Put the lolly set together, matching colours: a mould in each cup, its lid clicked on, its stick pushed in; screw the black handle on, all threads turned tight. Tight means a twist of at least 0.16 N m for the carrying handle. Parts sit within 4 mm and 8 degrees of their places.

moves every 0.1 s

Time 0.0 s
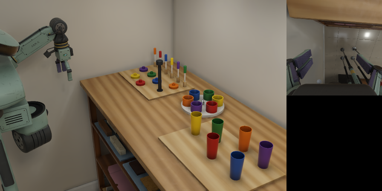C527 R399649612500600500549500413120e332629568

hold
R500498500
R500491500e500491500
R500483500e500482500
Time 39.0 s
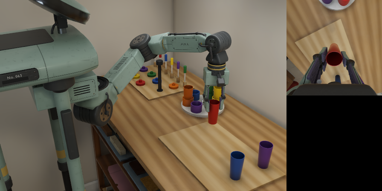C527 R561644523500600499600500504040e494606580

R508494557501491500500
R509494557500491500500
R509494557500491500500e486502508
R508495555501492500500e489499505
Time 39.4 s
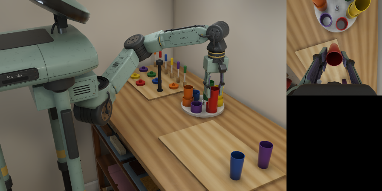C527 R566642546500600499599500516040e488607584

R508497554501492500500e491500504
R507502548501492500500e494503504
R505509534e496506504
R503514517501497500500e497507504
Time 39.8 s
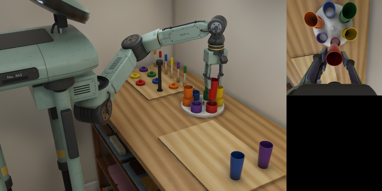C527 R569642565500600499596501526040e485608586

R501512505
R500507500
R500503499
hold
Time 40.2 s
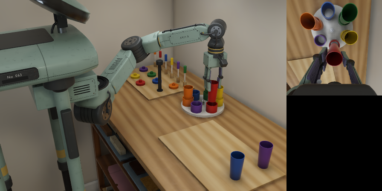C527 R569646567500600500596500527040e485610587

hold
R501509500
R501518500
R501526500
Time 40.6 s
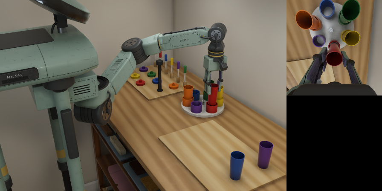C527 R570651567500600500596500527040e485612588

R500525500
R499521500
R500514500e497504502
R500508500
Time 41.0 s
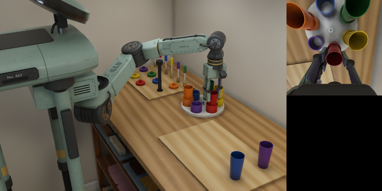C527 R569659567500600500596500528040e484616589

hold
hold
R500501500500500500512
hold
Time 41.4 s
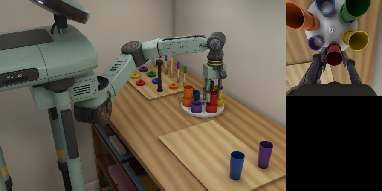C527 R569659567500600500596500527045e484616589

hold
hold
R500491500500500500506
R500478500
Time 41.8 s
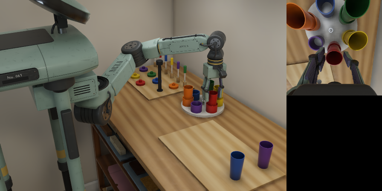C527 R569657567500600500596500527058e484616589

R501466497
R502462494
R505466483500501500500e510480488
R510474469e516482485
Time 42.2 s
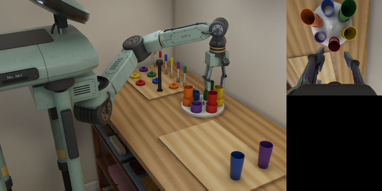C527 R571642562500600500596500527058e487609586

R513484458500501500500e521488484
R516492451500502500500e525493483
R517497448e526494481
R517498447e527495479
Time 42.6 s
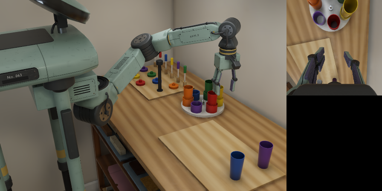C527 R576639541500600500597500525058e496605578

R516499448500501500500e527496478
R516499448499502500500e527497476
R516499448e527497474
R516499449500501499500e527497472
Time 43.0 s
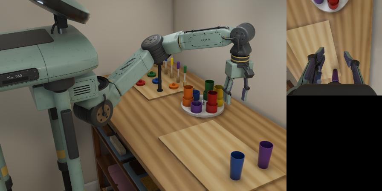C527 R582639520499600500597501523058e507603567

R517499447500502499500e527497469
R517499447e527498466
R516499448e527499463
R516499449500501500500e524499461
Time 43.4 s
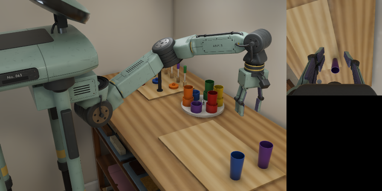C527 R588638498500600500598500522058e518602553

R516500447500502500500e522500459
R516502448500502499500e521502458
R515508452e519505461
R514515459500501499500e515509468
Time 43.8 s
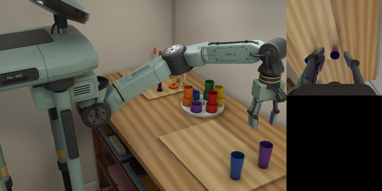C527 R594640477500600500598500519058e527603535

R510520470e511510479
R505520485e506509493
R502515495
R500509499
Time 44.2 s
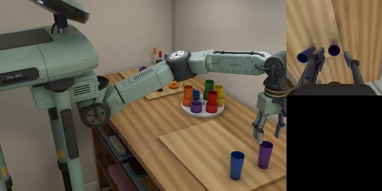C527 R596647471500600500598500519058e530607529

R500504500499501500500
hold
hold
hold
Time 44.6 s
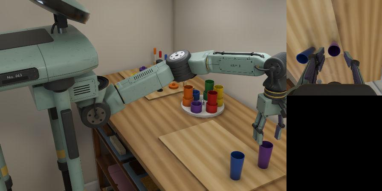C527 R596648471500600500598500518058e530607530

R500514500
R500527500
R500532501
R500524501
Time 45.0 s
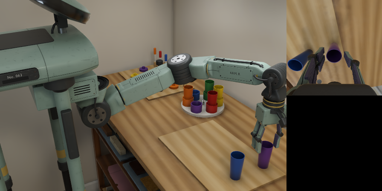C527 R596658471500600500598500518058e531612532

R500513500
Re500498500
R500500500
R500499500500500500479
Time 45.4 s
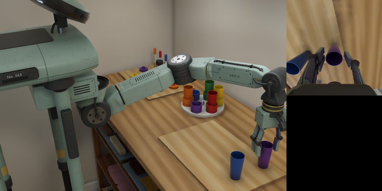C527 R596660471500600500598500518058e531612533

R500500500
hold
hold
hold
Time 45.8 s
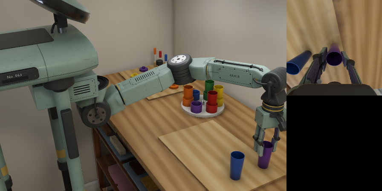C527 R596660471500600500598500518041e531612533

hold
hold
hold
R499487502
R496474507
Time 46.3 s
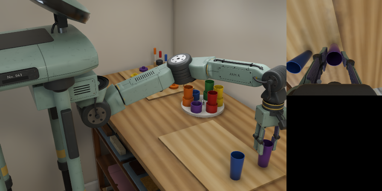C527 R595657472500600500598500518040e531612533

R490469520500499500500
R484475534e483486529
R479483545500498500500e477487540
R475489550e473491545
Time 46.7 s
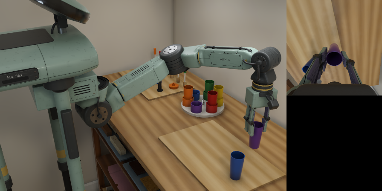C527 R589647486501600500598499520040e525606543

R473493552e471495546
R474495553500499501500e470498543
R475495552500498501500e468499540
R475496551e467499537
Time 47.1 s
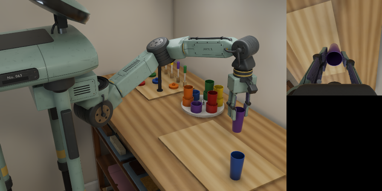C527 R579645508501600500598499522040e513605562

R474496553500499501500
R474495552500499501500
R474495552501498501500
R475495551e463501525
